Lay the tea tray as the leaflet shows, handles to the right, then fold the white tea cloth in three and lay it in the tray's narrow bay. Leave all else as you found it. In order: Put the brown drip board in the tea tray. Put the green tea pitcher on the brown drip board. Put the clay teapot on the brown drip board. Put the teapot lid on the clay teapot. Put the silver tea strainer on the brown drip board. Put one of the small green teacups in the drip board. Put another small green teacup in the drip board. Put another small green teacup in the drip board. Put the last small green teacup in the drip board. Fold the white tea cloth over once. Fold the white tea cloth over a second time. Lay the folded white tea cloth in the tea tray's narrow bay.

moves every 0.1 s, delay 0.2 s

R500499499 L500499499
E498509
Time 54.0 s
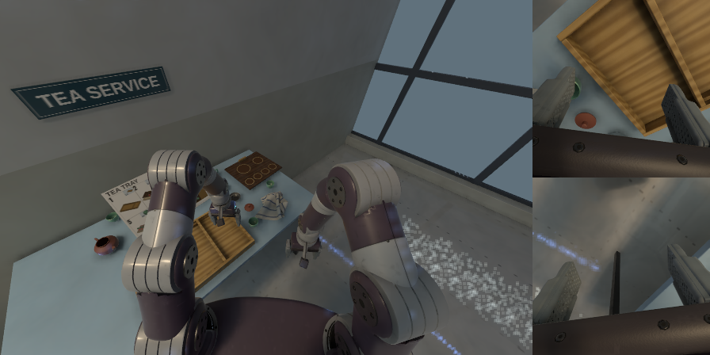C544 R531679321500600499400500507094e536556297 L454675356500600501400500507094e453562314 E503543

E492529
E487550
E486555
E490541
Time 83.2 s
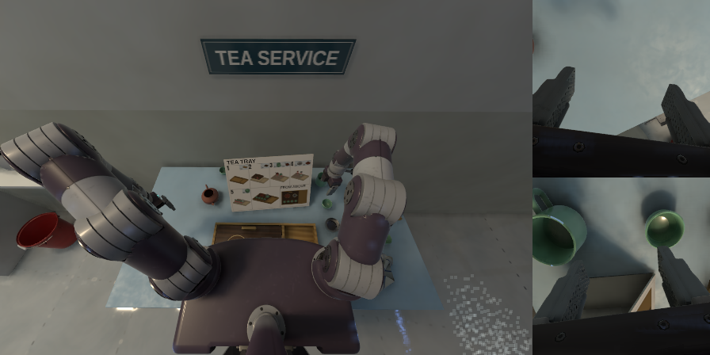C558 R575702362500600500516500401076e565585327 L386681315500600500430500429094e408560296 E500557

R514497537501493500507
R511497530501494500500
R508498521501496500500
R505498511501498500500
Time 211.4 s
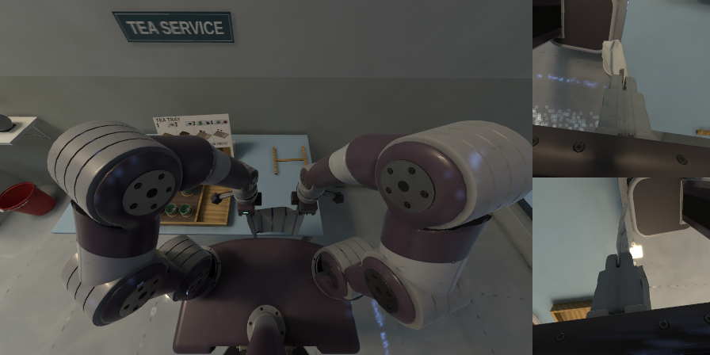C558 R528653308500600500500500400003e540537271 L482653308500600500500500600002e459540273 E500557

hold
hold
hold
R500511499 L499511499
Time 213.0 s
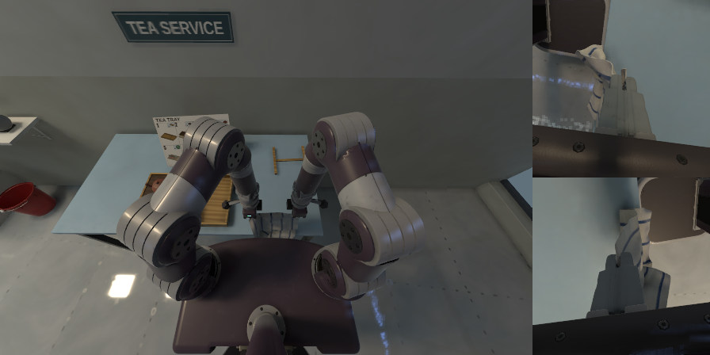C558 R529690322500600499500499400003e531566311 L481690322499600499500501600002e474567308 E500557

R500524541502500500500 L499524540502500499500
R500521542503500500500 L499521542503500499500
R500519543504500500500 L500519543504500500500
R500516544504500500500 L500516544504500500500
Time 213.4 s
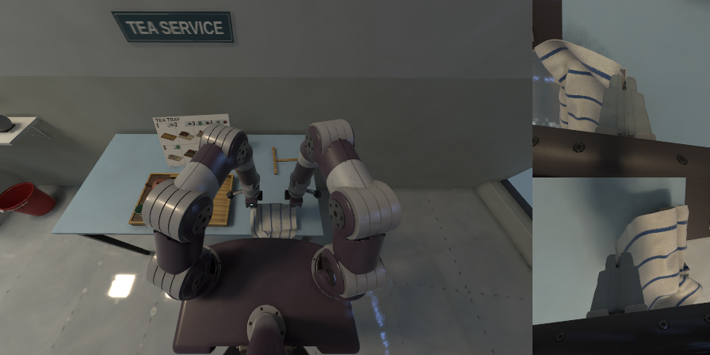C558 R529701337500600500500500400003e532576319 L481701337500600500501500600002e473577317 E500557

R500513544504500500500 L500513545504500500500
R500510545505500500500 L500510546505500500500
R500508545505500500500 L500508546505500500500
R500507546505500500500 L500507545505500500500
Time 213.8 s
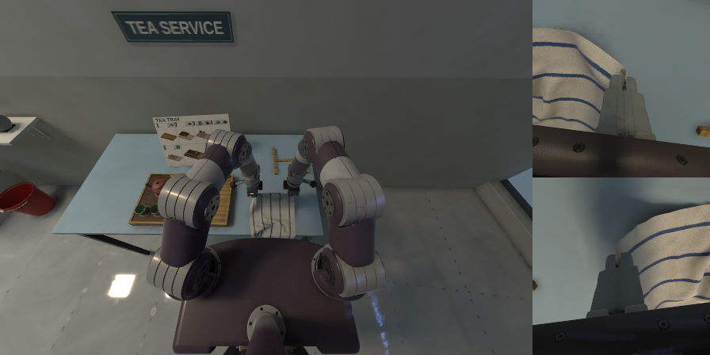C558 R529709355500600503500503400003e533587326 L481709355500600503501497600002e472588324 E500557

R500506546505500500500 L500507545505499500500
R500506546505500500500 L500507546506499500500
R500506544505500500500 L500507545506500500500
R500506539505500500500 L500506540505500500500
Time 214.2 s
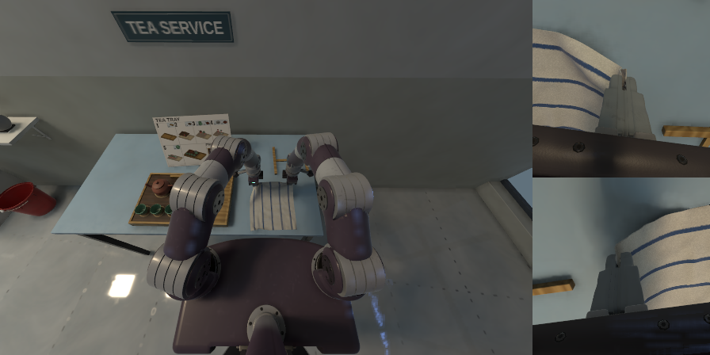C558 R529713375500600509500509400003e534597331 L482713375500600509501491600002e470599330 E500557

R500504532505500500500 L500504532504500500500
R500501518 L500501518
R500499506
L500497501
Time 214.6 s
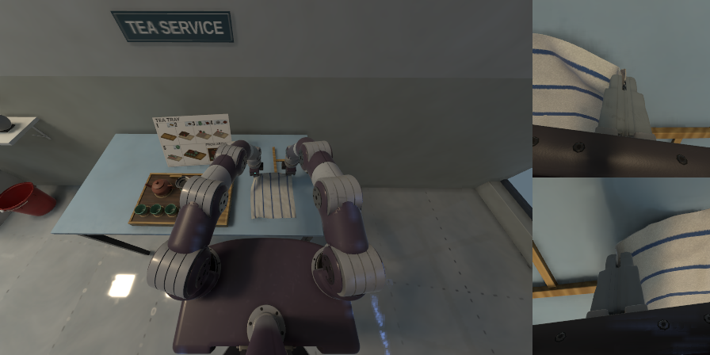C558 R529716391500599514500514401003e535609334 L482716391500599514501486599002e469612333 E500557

hold
hold
hold
R499499500 L499499499
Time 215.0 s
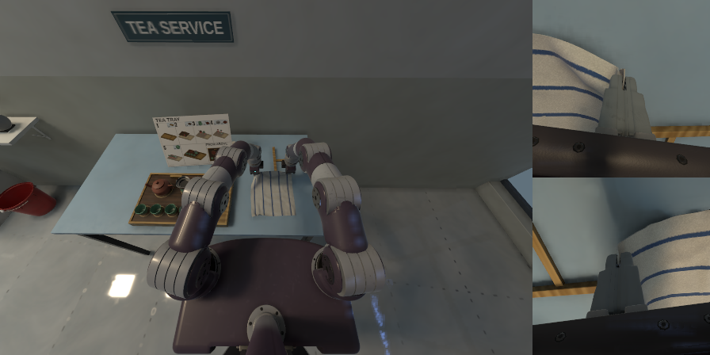C558 R529716393500599516500516401003e535610335 L482716393500599515501485599002e469613333 E500557

R499499500 L498499499
hold
hold
hold
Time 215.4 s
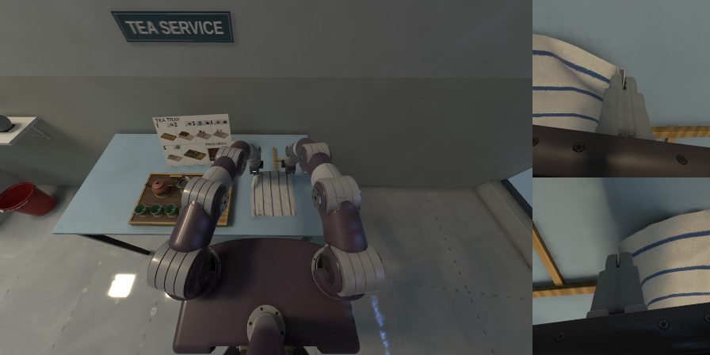C558 R529716393500599516500516401003e535610334 L481716393500599515501485599002e469613333 E500557

R500502492497499499500 L501500488497499499500
R501505483494498499500 L501501477494497499500
R501507476492497500500 L501503470491497500500
R501508473491497500500 L501505466490497500500
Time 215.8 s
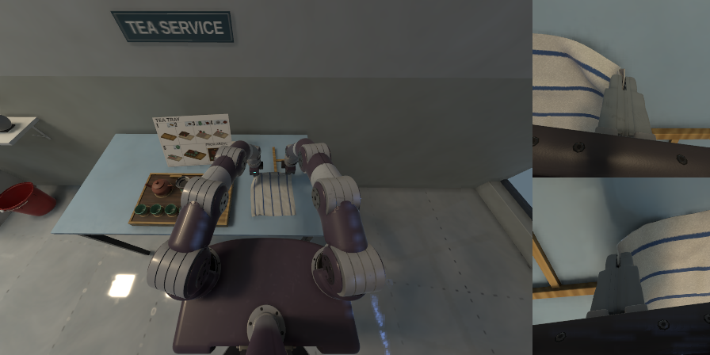C558 R529717391500599512501512401003e534610334 L482716390500599513499487599002e469612333 E500557

R502510473491497500500 L502507467492497500500
R501511475493498500500 L501510469494498500500
R501511477495499500500 L501512473495500500500
R501511479497500499500 L501514475496500499500
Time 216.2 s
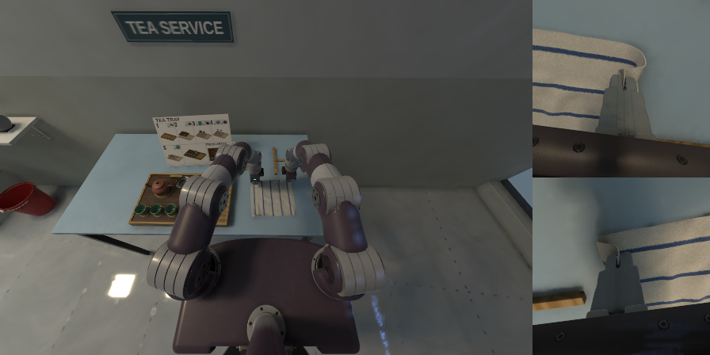C558 R530722379500600499505499400003e535611334 L482720376500600500495500600002e470609332 E500557

R501511482497500499500 L501514479496500499500
R500510487496500500512 L500513484496500500512
R500506492 L500508491
hold
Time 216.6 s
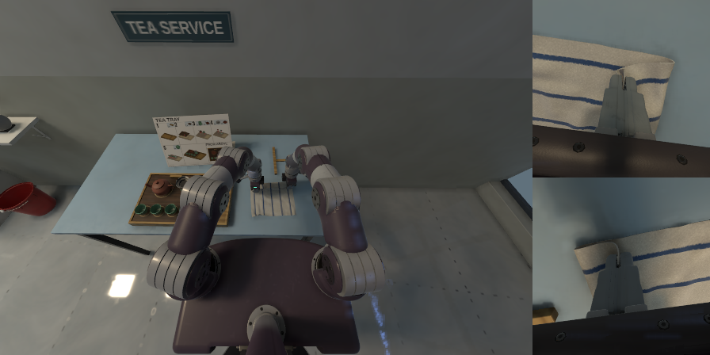C558 R530726373501600495505495400003e534613334 L483725368500600495495505600004e471611331 E500557

hold
hold
hold
hold
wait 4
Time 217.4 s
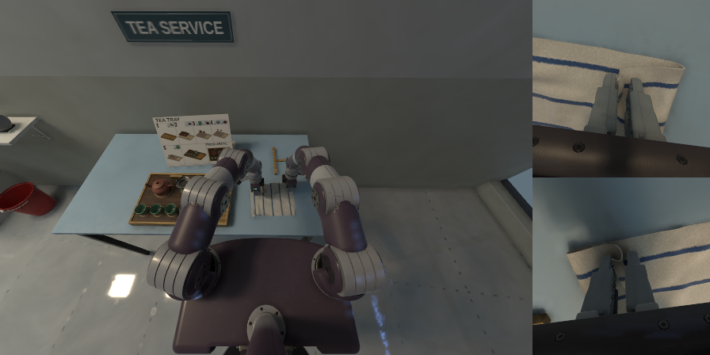C558 R530728372500600493505493400015e534614334 L483727366500600493495507600014e471613331 E500557

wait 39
R500499498 L500499498
R500500491498500500500 L500500491498500500500
R501500482497500500500 L500500483497500500500
R501500478496500499500 L501500478496500500500
R501498477497500499509 L501498477497500500508
R501489477502500500500 L501490477502500500500
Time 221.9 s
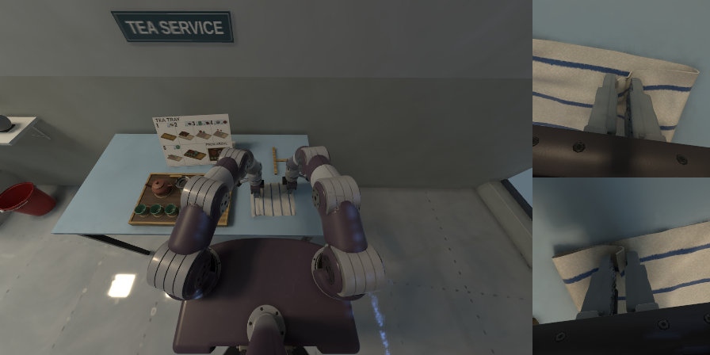C558 R530728367500600490505490401015e534613333 L483727362500600490495510599014e471612331 E500557

R502480476507500501511 L500482477506500500512
R503476472508500501500 L497477474508500500500
R504478468507500500510 L494478470507500500511
R506484464e503477482 L490483466504500500500
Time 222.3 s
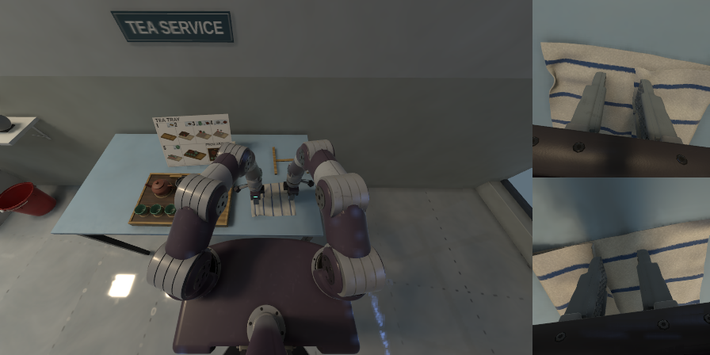C558 R531721355500600497505497400035e534599330 L483721351500600497495503600034e473600326 E500557

R507489462500500500507 L487488464501500500507
R507492465 L487491468
R506493472 L490493474
R503496483 L494496485
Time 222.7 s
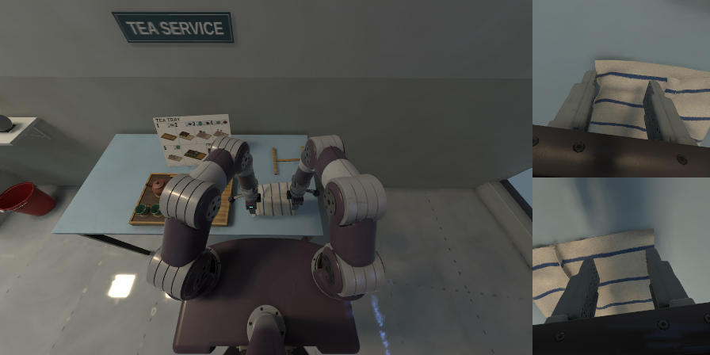C558 R534716342500600500505500400052e535592325 L479716339501600501495499600052e473592323 E500557

L498499494
hold
hold
R497510499500500500495 L507508502500500500495
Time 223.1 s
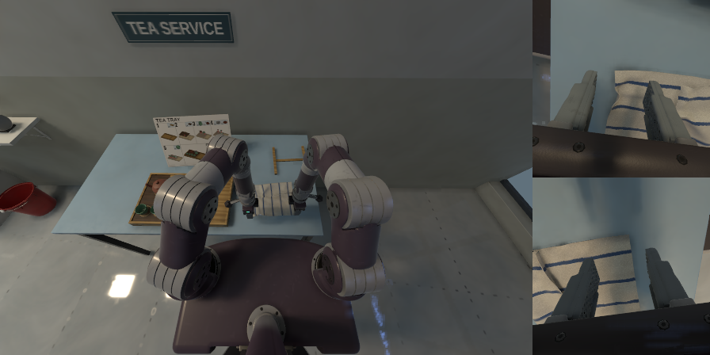C558 R535715336500600500505500400052e536589323 L477715333500600500495500600052e472589321 E500557

R495520498500500500494 L514517503500500500493
R496523498 L513522503
R498522499 L509523502
R499519499 L504521500500500500500
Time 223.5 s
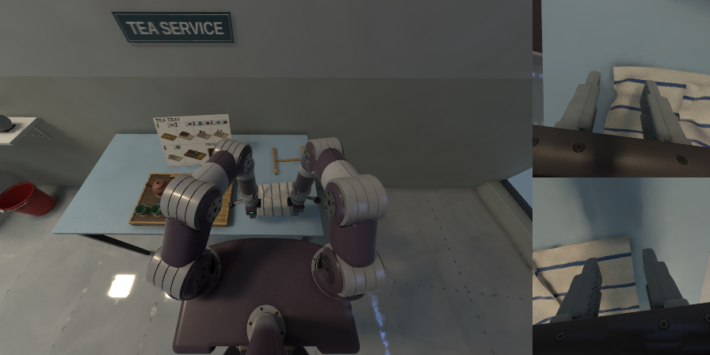C558 R533721336500600499505499400046e535594324 L481720335500600500495500600045e475593322 E500557

R499515499 L501517499
R500508499 L500509499
R500502499e501505493 Le500503501
hold
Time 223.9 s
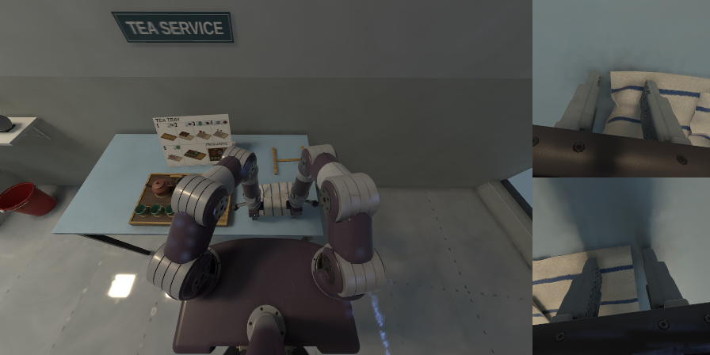C558 R533729336500600499505499400046e534602325 L482729335500600499495501600045e477602323 E500557

hold
hold
R500500499
hold
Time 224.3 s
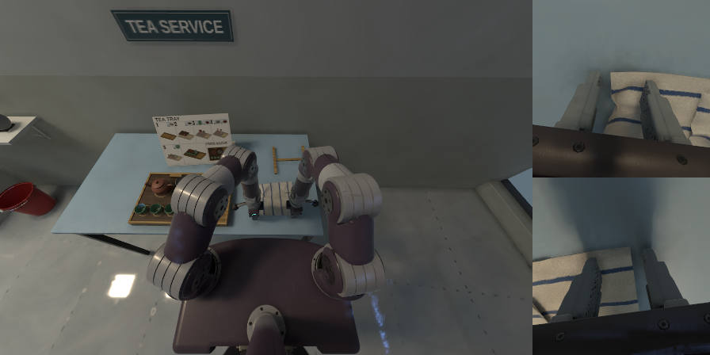C558 R533728336500600500505500400046e534602324 L482727335500600500495500600045e477602323 E500557

R500501499 L500501499
R499501499 L500502499
R499501499
R500501499 L499501500
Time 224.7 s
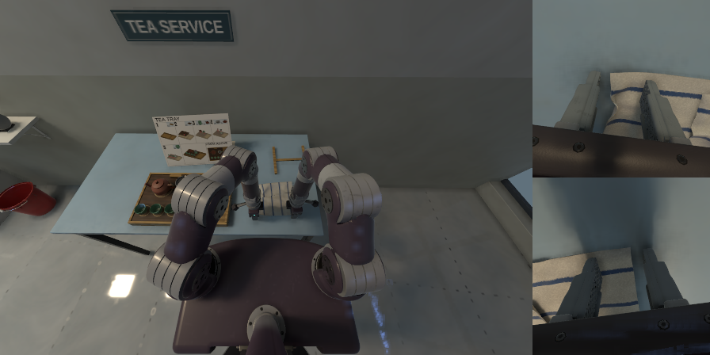C558 R533728336500600500505500400046e535602323 L482728335500600500495500600045e477602323 E500557

R500502499 L499502500
hold
R500502499500500500491 L500502499500500500492
R500502500
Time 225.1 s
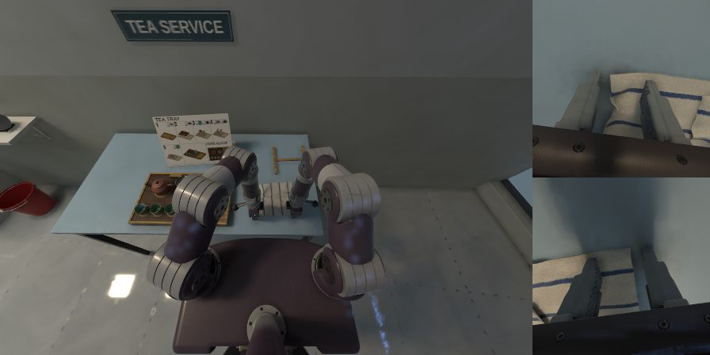C558 R533729336500600500505500400046e534603324 L482729335500600500495500600044e477603324 E500557

R500501501500500500482 L500502500499500500490
L500501500
R500501501499500500473 L499501500500500500491
R499501501 L499502501500500500500
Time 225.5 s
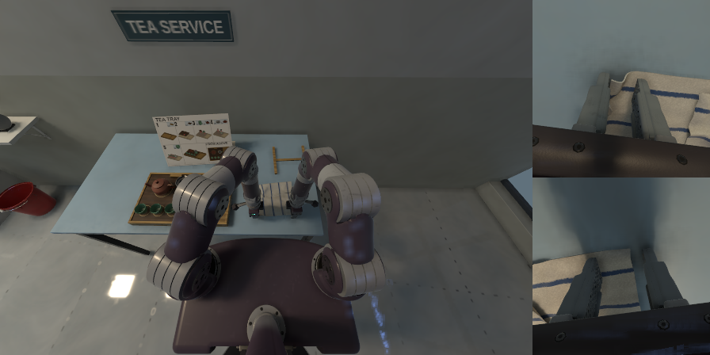C558 R533729337500600500505500400045e535603324 L482729336500600500495500600027e477603324 E500557

R499501501500500500476 L499501500499500500492
L500501500
R500501500500500500495 L500501500500500500491
R500501501499500500495
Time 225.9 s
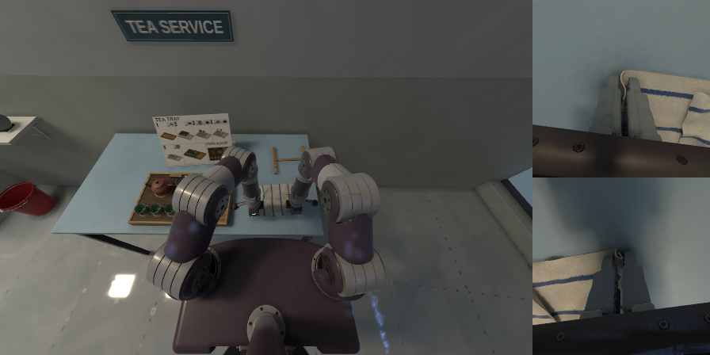C558 R533729337500600500505500400010e534603324 L482729336500600500495500600009e477603324 E500557

R500501501 L499502501
R500501501500500500500
R500501501 L500501500
L500501500
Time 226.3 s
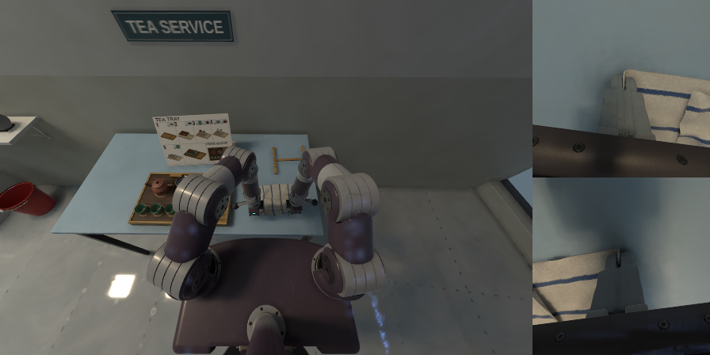C558 R533729338500600499505499400003e535603325 L482729337500600500495500600002e477603324 E500557

hold
L499501500500500500500
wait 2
R499491502 L500492502
R499481506 L500483506
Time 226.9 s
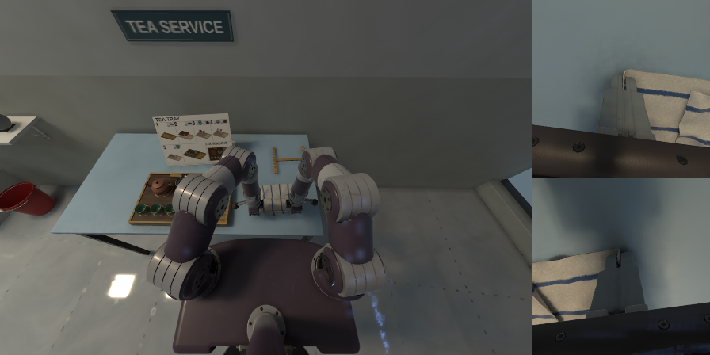C558 R533729338500600500505500400003e535603325 L482729337500600500495500600002e477603324 E500557

R499475512501500500500 L499478511
R499475516 L498477516
R499480524 L498482523
R498486532 L498488530
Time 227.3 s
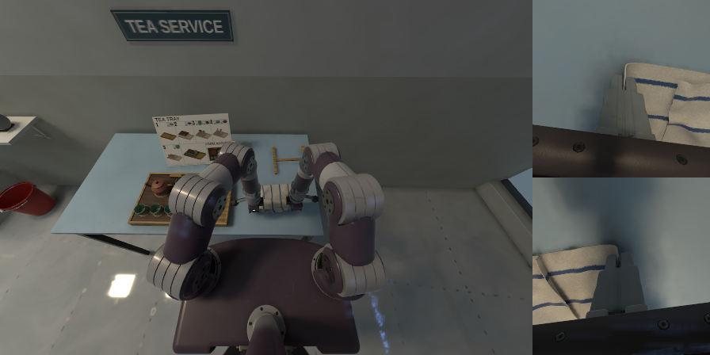C558 R533721342500600501505501400003e535595323 L482721341500600500495500600002e475596324 E500557

R498491535 L498493533
R498496535 L498496533501500500500
R498503532502500500500 L498502531502500500500
R498508529503500500500 L499507528503500500500
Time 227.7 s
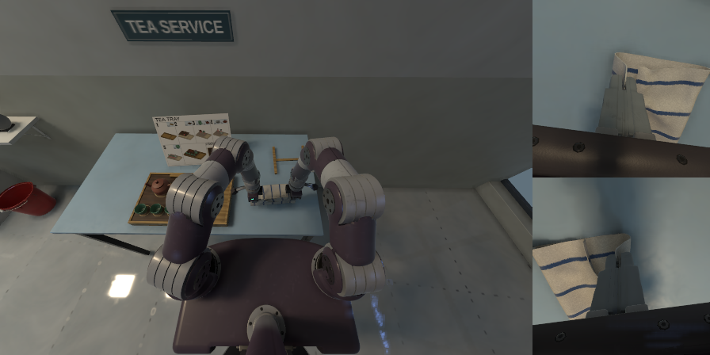C558 R532716354500600500505500400003e535595326 L481717352500600499495501600002e472595326 E500557

R498512527503500500500 L499512525503499500500
R498515525504500500500 L498514523504499500500
R499517520504500500500 L498515519504500501500
R499515515504500500511 L499514515504500501512
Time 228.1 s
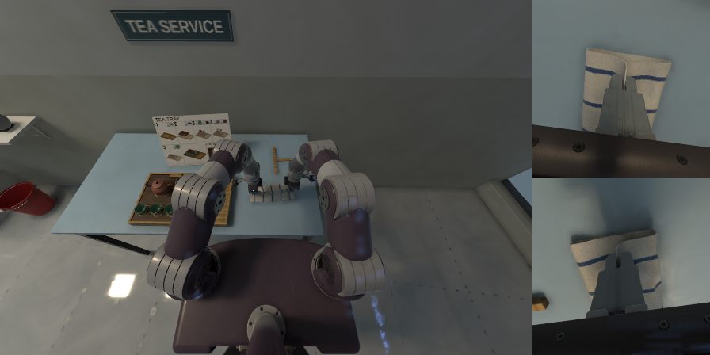C558 R532719367500600502505502400003e535602329 L481720364500600502495498600002e471602330 E500557

R499509507 L500508508503500500500
hold
R500499499
R500499500501500500500 L500500500501500500500
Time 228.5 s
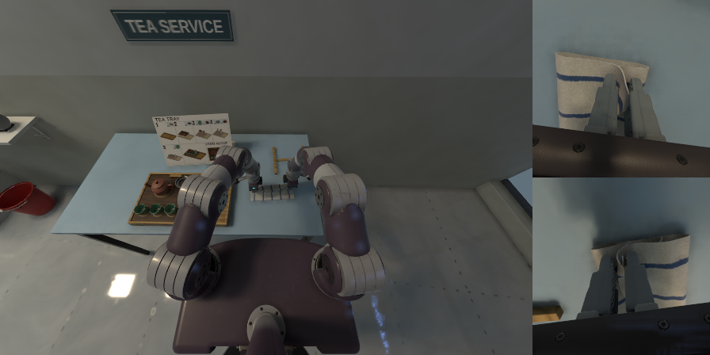C558 R531726373500600506505506400014e535610330 L480726371499600506495494600014e470610330 E500557

R499500508503500500500 L500501508502500500500
R499501517504500500503 L499500516504500500503
R498499521503500500500 L498499521504500500500
R496493520501500500516 L498495521502500500517
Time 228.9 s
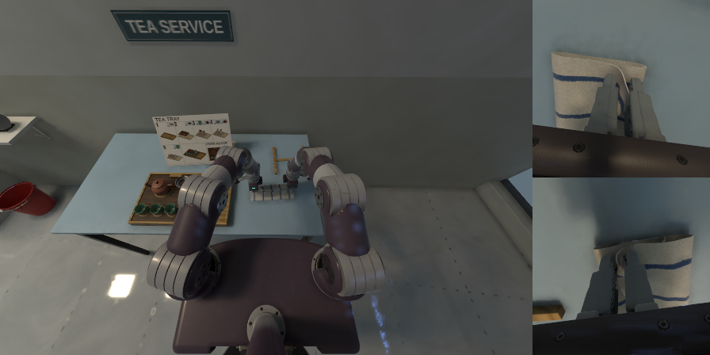C558 R531726375500600509505509400014e535611331 L480726373500600508495492600014e470610331 E500557

R494481510496500500500 L497482510495500500500
R493469498491500500519 L495469499490500499518
R498467490492500500500 L495468489492500499500
R503474486 L495474485496500500500
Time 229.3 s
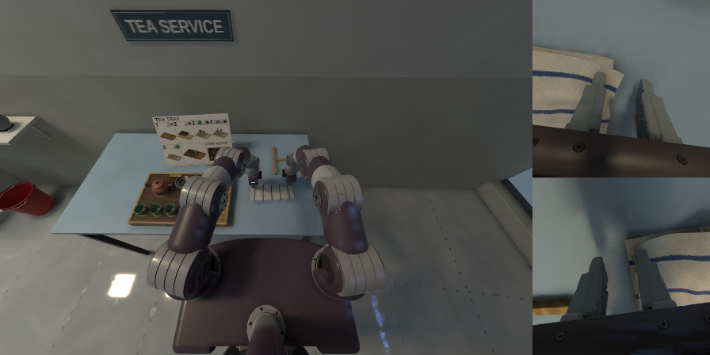C558 R530723383500600508505508400033e535613332 L479723380499600508495492600034e468612332 E500557

R504485489498500500500 L497485489
hold
R500500498
hold
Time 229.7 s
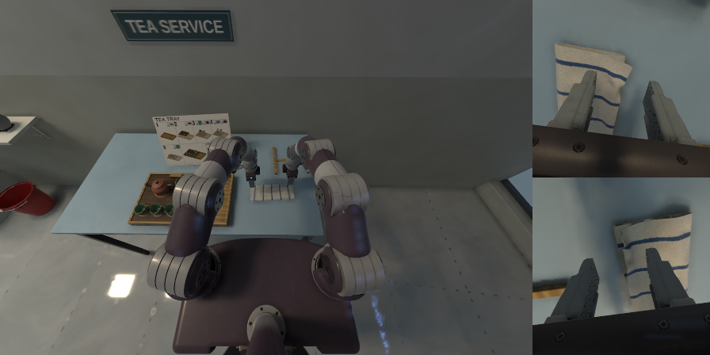C558 R530712379500600501505501400052e535603332 L477712377500600501495499600052e467602332 E500557

hold
hold
R500498497 L500498497
R500498497
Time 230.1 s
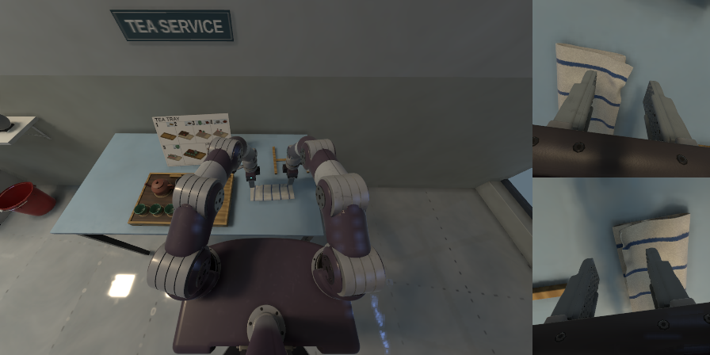C558 R530712379500600500505500400052e535603331 L477713376500600500495500600052e467602332 E500557

hold
hold
hold
R498510497497500500500 L506508497497500500500
R496521495495500500500 L511518496495500500503
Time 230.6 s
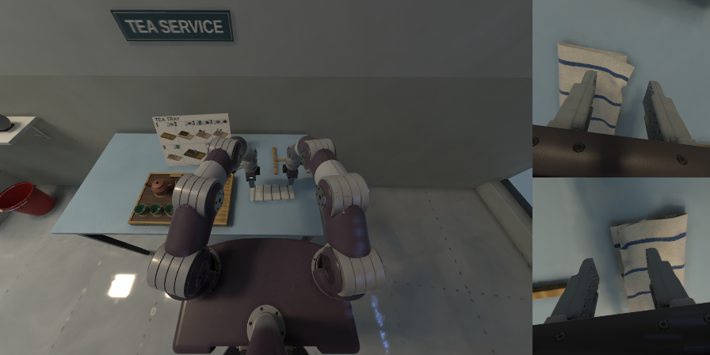C558 R530712378500600500505500400052e535603332 L477712376500600500495500600052e467602332 E500557

R496526496495500500500 L511523497495501499500
R498523498 L507523498497501499500
R499520498 L503521498499500500500
R500516499500500500500 L501517498500499500503
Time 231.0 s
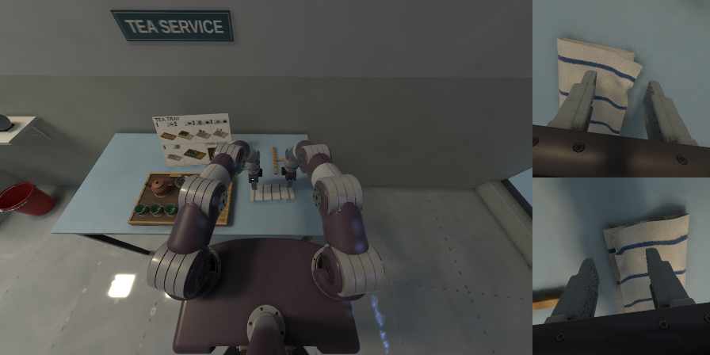C558 R528721377500600493505493400052e534614333 L481720375500600493495507600052e469613333 E500557

R500509499 L500509498
hold
hold
L499499499
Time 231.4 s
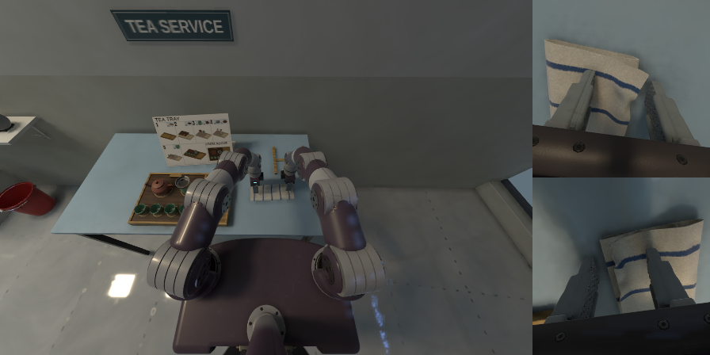C558 R528727377500600493505493400052e534619333 L482726375500600492495508600055e469618333 E500557

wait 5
R500499500
hold
hold
hold
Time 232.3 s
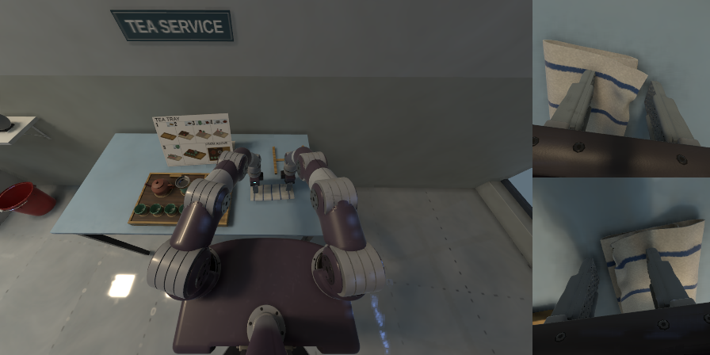C558 R528727378500600493505493400052e534619333 L482726375500600493495507600055e469618333 E500557

R500500498 L500500499
R500501498 L500501498
R500501498 L500501498
R500501498 L500501498
R500502498 L500502498
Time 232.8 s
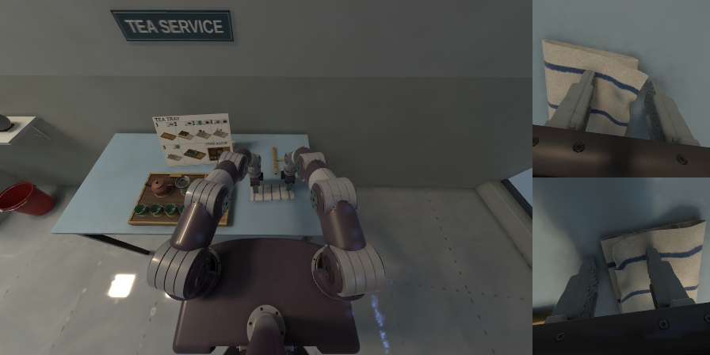C558 R528727377500600493505493400052e534620333 L482727375500600493495507600055e469619333 E500557

R500502498 L500502498
R500502498 L500501499
R500502498 L500501499
R499501498500500500493 L500502498501500500490
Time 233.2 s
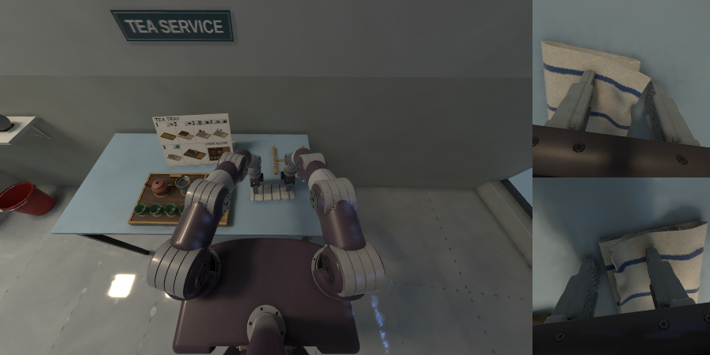C558 R529729377500600493505493400052e534621333 L482728374500600493495507600055e469620333 E500557

R500500497 L500501497
R500500497500500500491 L500501495499500500487
R500500496 L499501495
R500500495500500500490 L499501494499500500490
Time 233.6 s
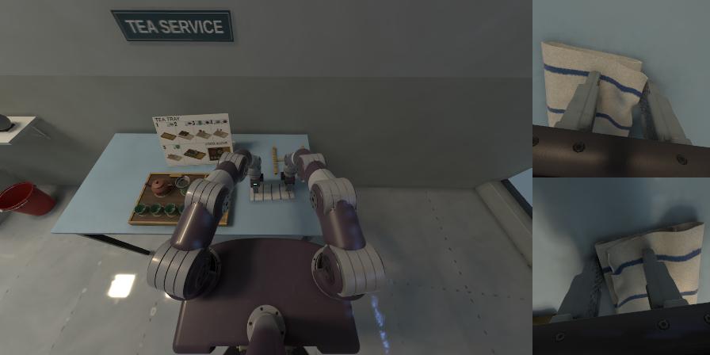C558 R529729377500600493505493400036e534621333 L482728374500600494495506600036e470619333 E500557

R500501495 L500501493
R500501496500500500490 L500501495500501500490
R500501495500500500490 L500501495
R500501496500500500492 L500502496500500500491
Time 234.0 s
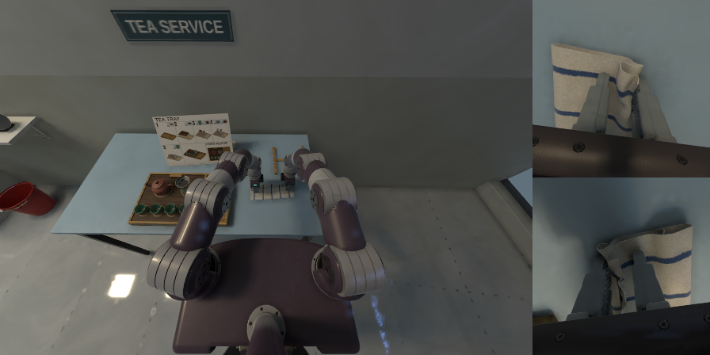C558 R529729375500600493505493400017e534620333 L482728373500600493495507600017e470619333 E500557

R500501496 L500502495
R500502495 L499501495
R500502495 L499501495
R501502495 L500502495
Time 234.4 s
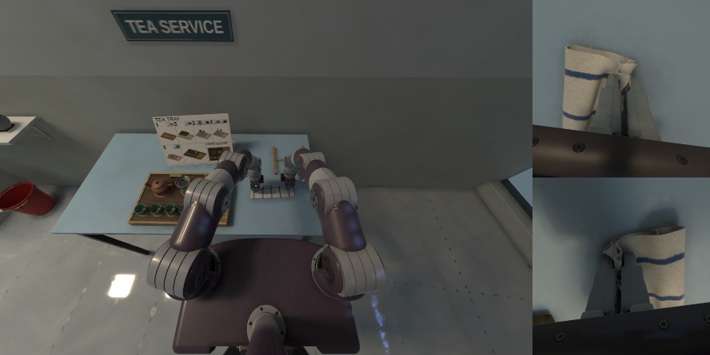C558 R528729374500600493505493400009e534619333 L482728372500600493495507600008e470618333 E500557

R501501496
R500501496 L500501496
hold
hold
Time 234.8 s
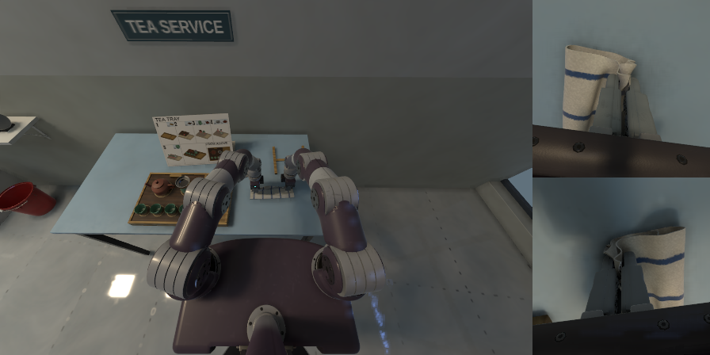C558 R529729374500600493505493400009e534618333 L482728371500600493495507600008e470617332 E500557

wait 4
R500491496502500500500 L500491496502500500500
R500481493505500500500 L501480492504499500500
R499472491505498500495 L501471487505498500500
R499467488504496500500 L501467482504497500495
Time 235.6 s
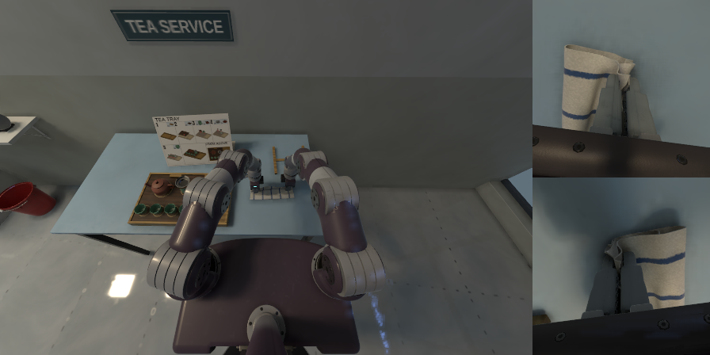C558 R529728372500600494505494400007e534616332 L482727370500600494495506600007e470615332 E500557

R498464487502493500500 L501466478502494501500
R497464487500490500500 L500468474500490501500
R492467490499484500500 L499471469499485500500
R487471494499479500500 L497473465499481500500
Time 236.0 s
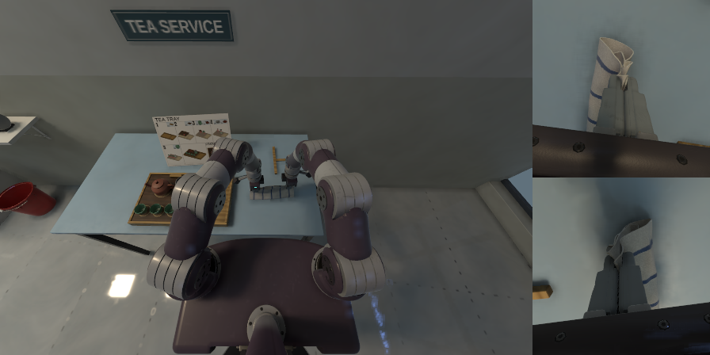C558 R528715368500600501511501401006e533599329 L483714363500600501489499599004e472597328 E500557

R484477496499477499500 L496477463499478500500
R483482498500476500500 L497481463499476500500
R482488499500476500500 L500486464499475500500
R481492499500476500500 L502491466499475500500
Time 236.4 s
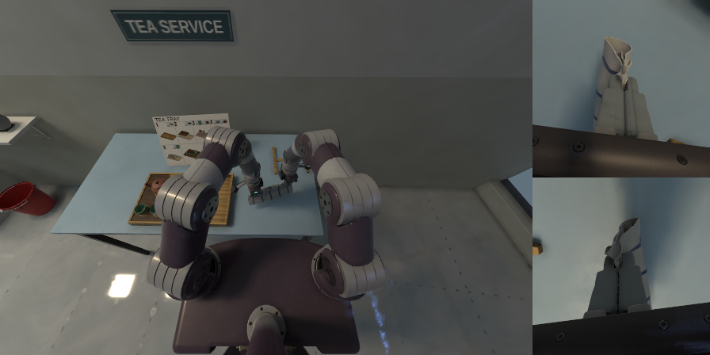C558 R523702365500600500538500407006e531588325 L482703349500600501464499593004e472582321 E500557

R480494498500476500500 L503493467499475501500
R479494497500477500500 L504494469499475501500
R479494496500478500500 L506494471499477500500
R481495496500480500500 L506495475500479500500
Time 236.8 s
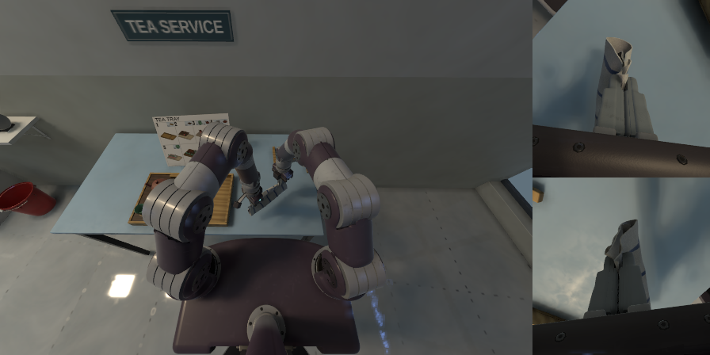C558 R514698365501600500572500430006e525585323 L483698333500600500429500570004e475573313 E500557

R488496498500488500500 L503497485500487500500
R496498499500496501500
hold
R501500499500500500500
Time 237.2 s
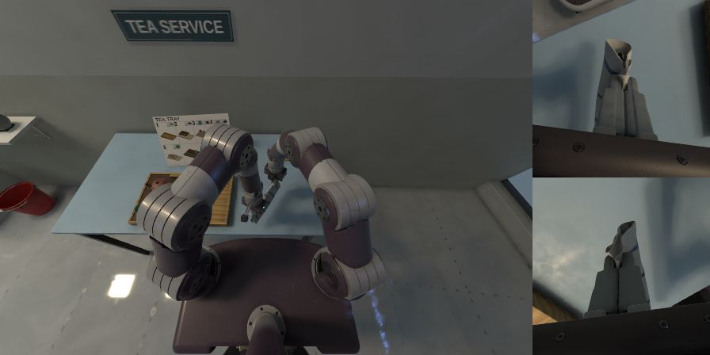C558 R508697365501600500585499448006e522585323 L484696325500600500414500552004e477571310 E500557

L500499499
hold
hold
B501500504
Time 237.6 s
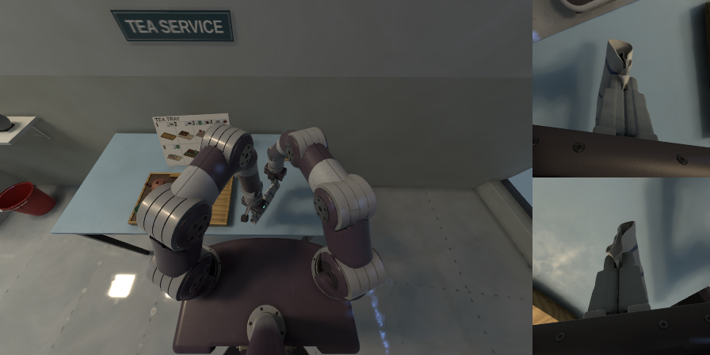C558 R508697364500600500586500449006e522585322 L484697325500600500414500551004e477572310 E500557

R500499500 B505500514
B510501527
B514502541
B518503554
